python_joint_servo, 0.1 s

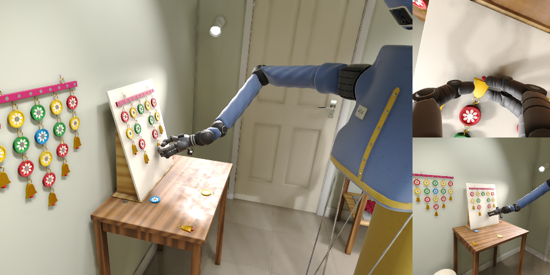R joints 83 66 -123 107 21 -55 -9, 884 -526 157, 90 -26 -35, 19 96 -23, 20, tips 0 -24 159, 15 17 160, -15 21 161. Torso joints 761. Base. Camera 771 806 720, -9 -93 -35, -100 7 6
arm.servo_j([1.455, 1.159, -2.144, 1.876, 0.366, -0.952, -0.161])
arm.gripper.move(0.020)
arm.move_thumb(0.000, -0.024, 0.159)
arm.move_index(0.015, 0.017, 0.160)
arm.move_middle(-0.015, 0.021, 0.161)
torso.move(0.761)
base.move(0.000, 0.000, 0.000)

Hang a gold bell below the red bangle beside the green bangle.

arm.servo_j([1.454, 1.162, -2.146, 1.885, 0.374, -0.958, -0.169])
arm.gripper.move(0.029)
arm.move_thumb(0.000, -0.028, 0.159)
arm.move_index(0.015, 0.023, 0.160)
arm.move_middle(-0.015, 0.026, 0.161)
